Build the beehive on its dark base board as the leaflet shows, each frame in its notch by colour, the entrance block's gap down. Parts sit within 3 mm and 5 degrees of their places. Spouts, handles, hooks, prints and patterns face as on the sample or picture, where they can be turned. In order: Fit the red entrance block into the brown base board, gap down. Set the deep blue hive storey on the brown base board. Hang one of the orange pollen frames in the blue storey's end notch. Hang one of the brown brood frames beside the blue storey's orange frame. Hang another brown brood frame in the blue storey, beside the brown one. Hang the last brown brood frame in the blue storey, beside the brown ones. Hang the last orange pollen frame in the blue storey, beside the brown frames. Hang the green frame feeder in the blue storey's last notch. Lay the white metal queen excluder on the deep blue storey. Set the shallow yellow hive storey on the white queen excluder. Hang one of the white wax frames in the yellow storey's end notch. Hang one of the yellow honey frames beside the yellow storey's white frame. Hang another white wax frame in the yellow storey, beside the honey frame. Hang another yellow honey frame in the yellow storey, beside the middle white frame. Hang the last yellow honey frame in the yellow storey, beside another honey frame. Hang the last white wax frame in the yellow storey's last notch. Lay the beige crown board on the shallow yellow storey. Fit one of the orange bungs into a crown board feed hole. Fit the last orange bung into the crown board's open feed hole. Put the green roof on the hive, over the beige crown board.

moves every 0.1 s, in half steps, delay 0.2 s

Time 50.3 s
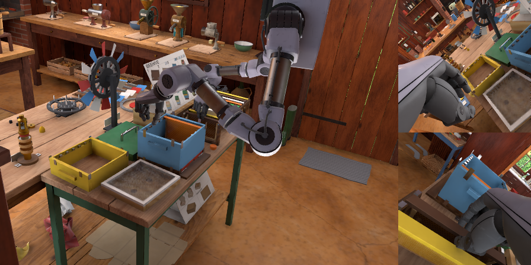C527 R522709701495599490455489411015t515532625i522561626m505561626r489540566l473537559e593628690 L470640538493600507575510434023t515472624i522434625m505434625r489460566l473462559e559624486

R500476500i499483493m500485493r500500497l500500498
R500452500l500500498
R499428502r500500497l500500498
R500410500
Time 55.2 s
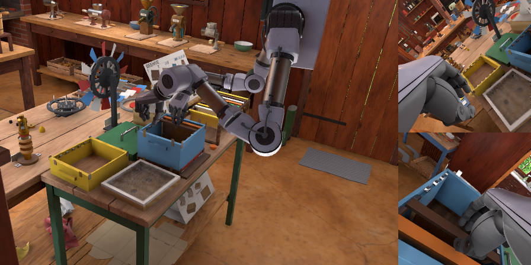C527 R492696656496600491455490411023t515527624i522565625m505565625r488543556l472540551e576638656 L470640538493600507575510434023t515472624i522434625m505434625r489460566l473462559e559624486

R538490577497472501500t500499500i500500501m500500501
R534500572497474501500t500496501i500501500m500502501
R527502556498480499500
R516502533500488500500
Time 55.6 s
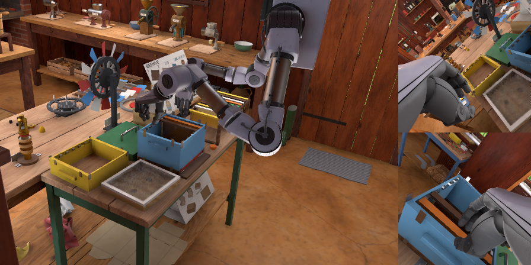C527 R500692671497599490472489405020t515530624i522565626m505564625r489540566l473537560e578636669 L470640538493600507575510434023t515472624i522434625m505434625r489460566l473462559e559624486

R506502513
R501500503
hold
hold
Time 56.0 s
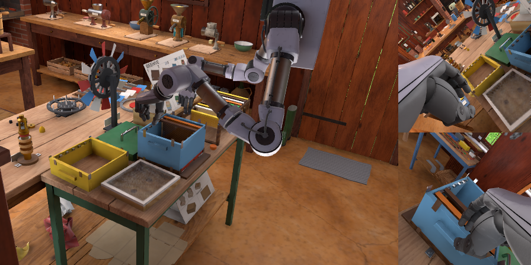C527 R503692677497599489480489403021t515529624i522565625m505565625r489540566l473537560e578634676 L470640538493600507575510434023t515472624i522434625m505434625r489460566l473462559e559624486

B500496497
B501486488
B501472476
B500458464
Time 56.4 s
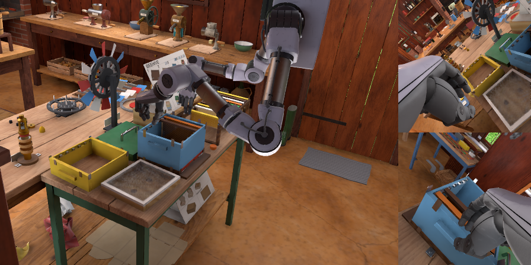C527 R503692679497599489479489403021t515529624i522565625m505565625r489540566l473537560e578634676 L470640539493600506574509434023t515472624i522434625m505434625r489460566l473462559e559624486

B500448457
B500443452
B499442451
B499447456
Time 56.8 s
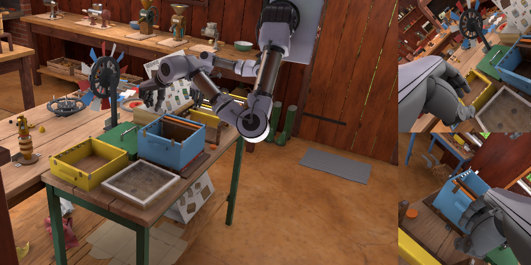C527 R518692707496599490468489406021t515529624i522565625m505565625r489540566l473537560e591634693 L470640572494600507566509426023t515472624i522434625m505434625r489460566l473462559e553624506

B500454461
B500466471
B500480483
hold
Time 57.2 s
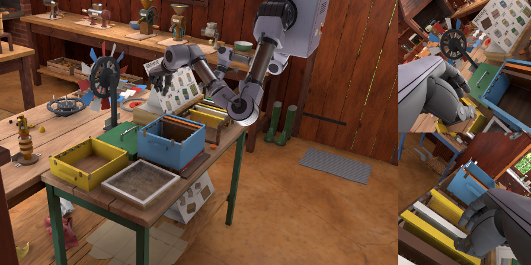C527 R540692738495599490456489411021t515529624i522565625m505565625r489540566l473537560e611634715 L474640611495600508556509418023t515472624i522434625m505434625r489460566l473462559e548625535

hold
hold
hold
hold
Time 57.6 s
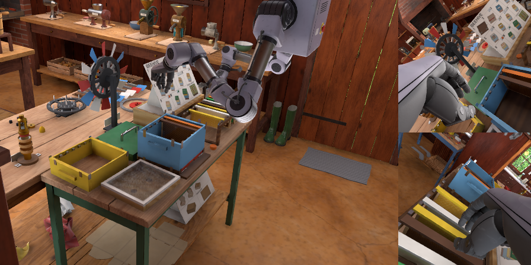C527 R543692741495599490454489412021t515529624i522565625m505565625r489540566l473537560e616634720 L475640615495600508555509417023t515472624i522434625m505434625r489460566l473462559e547624542

hold
R496520499
R494544498
R495560496
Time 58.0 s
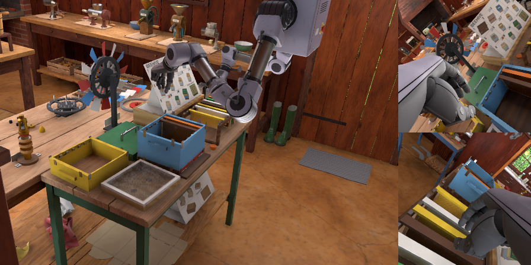C527 R543692741495599491454489412021t515529624i522565625m505565625r489540566l473537560e616634720 L475640615495600508555510417023t515472624i522434625m505434625r489460566l473462559e547624541

R500566500
R500552500500500500500
R500536500t500501500m500499500
R500520500t500505500i500496500m500495500
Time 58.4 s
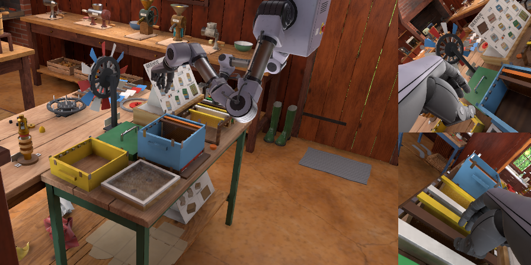C527 R543705741495599490454489412021t515529624i522565625m505565625r489540566l473537560e610633718 L475640615495600508555510417023t515472624i522434625m505434625r489460566l473462559e547624541

R502508501
Rt500498501m500502501
Rt500498500
Rt501511497i500496499m500495498r500500499l500500499
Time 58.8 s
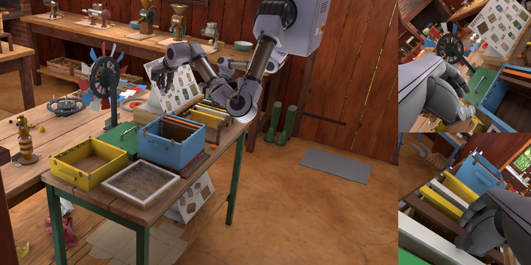C527 R542708741494599490454489412016t515531624i522562625m505561625r489540566l473537560e607633718 L475640615495600508555510417023t515472624i522434625m505434625r489460566l473462559e547624541

Rt502522492i499490497m500489496r500500497l500500497
R503500499t503530488i499486495m500485494
R501478498r500500497l500500497
R500452500t504529488i499486495r500500497l500500498
R499426502l500500498
